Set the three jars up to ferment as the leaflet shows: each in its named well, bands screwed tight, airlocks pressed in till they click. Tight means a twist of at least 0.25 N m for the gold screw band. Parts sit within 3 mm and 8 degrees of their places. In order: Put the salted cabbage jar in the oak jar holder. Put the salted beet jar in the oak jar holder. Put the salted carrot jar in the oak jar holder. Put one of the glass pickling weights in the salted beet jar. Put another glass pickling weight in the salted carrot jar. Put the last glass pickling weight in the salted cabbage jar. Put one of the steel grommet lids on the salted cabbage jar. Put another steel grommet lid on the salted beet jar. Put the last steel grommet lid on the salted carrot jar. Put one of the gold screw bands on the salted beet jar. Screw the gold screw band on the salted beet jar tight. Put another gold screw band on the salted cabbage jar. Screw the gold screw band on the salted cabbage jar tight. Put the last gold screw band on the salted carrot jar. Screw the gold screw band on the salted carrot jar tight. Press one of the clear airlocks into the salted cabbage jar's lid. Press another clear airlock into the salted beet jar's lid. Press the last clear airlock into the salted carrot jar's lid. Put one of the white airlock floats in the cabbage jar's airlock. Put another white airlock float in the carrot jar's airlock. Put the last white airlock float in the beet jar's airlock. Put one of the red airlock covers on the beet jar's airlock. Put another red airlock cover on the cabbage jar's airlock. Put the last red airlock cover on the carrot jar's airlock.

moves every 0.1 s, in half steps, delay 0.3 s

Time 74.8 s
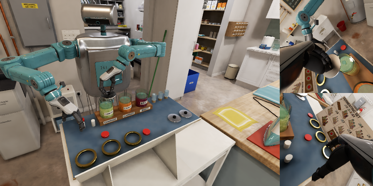C529 R429613378500600500591500458096t515488623i521601626m504606625e344565423 L461592420500600500585500553011t515465624i521440625m504438625e531548483

L500512502500502500500t501490497i499505498m501505498
hold
hold
L498504500
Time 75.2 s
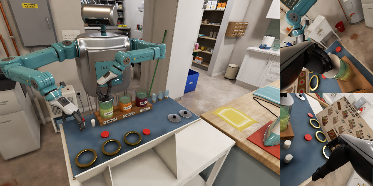C529 R429613378500600500591500458096t515488623i521601626m504606625e344565423 L456600424500600500585500552011t514465624i522441625m504438626e531551483

L498512500
L498520500
L500522500
L500514500
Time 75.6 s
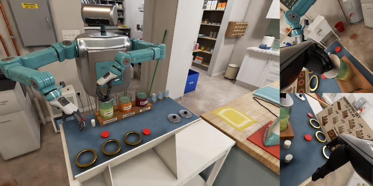C529 R429613378500600500591500458096t515488623i521601626m504606625e344565423 L456601424500600500585500552011t515465624i521440625m504438626e531551482

hold
L500500500
hold
hold
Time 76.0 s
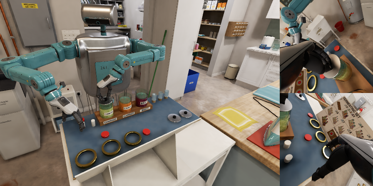C529 R429613378500600500591500458096t515488623i521601626m504606625e344565423 L456604424500600500585500552011t515465624i521440625m504438626e531553482

Lt500495499i500503499m500503499
L500498500t499500500i500501500m500501500
L500496500t500501500i500499500m500499500
L500494500t500501500i500498500m500498500
L500486500t500501500i500497500m500497500
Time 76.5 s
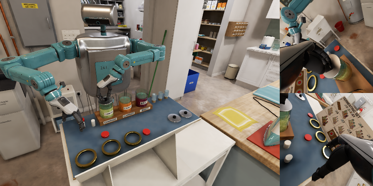C529 R429613378500600500591500458096t515488623i521601626m504606625e344565423 L456604424500600500585500552012t514466624i521440625m504438626e531553482

L506474500500498500500t500502500i500497500m500497500
L532464502500490500500t501509500i500491501m500492500
L562462504500482500500i500493501
L590478505500482500500i500495500m500496499e554482543
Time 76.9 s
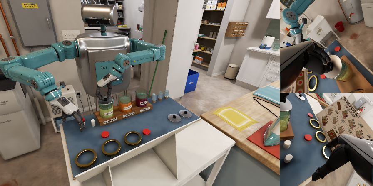C529 R429613378500600500591500458096t515488623i521601626m504606625e344565423 L456601424500600500585500552017t514468625i521437625m504435626e531551483

L606502506502484500500i500498500e559498552
L610518506500486500500e557512553
L610524506500488500500t500501500e551520553
L610528506500488500500e545522553
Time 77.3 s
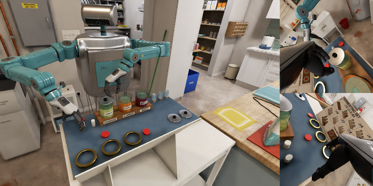C529 R429613378500600500591500458096t515488623i521601626m504606625e344565423 L471597424500600500579500561031t515476625i521430626m504429625e539548488

L610532506502488500500e539524550
L610534506502490500500e531524544
L608536504500490498500e527524544
L608536504500490498500e522522537
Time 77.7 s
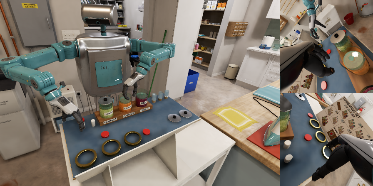C529 R429613378500600500591500458096t515488623i521601626m504606625e344565423 L494602425500600499573501569032t515477625i521430626m504429625e550552500

L606538506500490500500e518524533
L606538506500490500500e514524529
L606540506500490500500e510524527
L606544506500488498500e507524520
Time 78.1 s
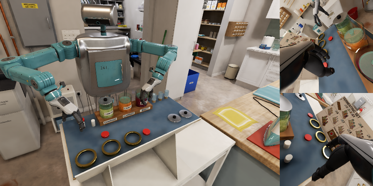C529 R429613378500600500591500458096t515488623i521601626m504606625e344565423 L517609426500600500568500574032t515477625i521430626m504429625e556557509

L604546506500488498500e503524512
L602548506500486500500e500526506
L596550506500484500500e496526500
L572548504500484498500
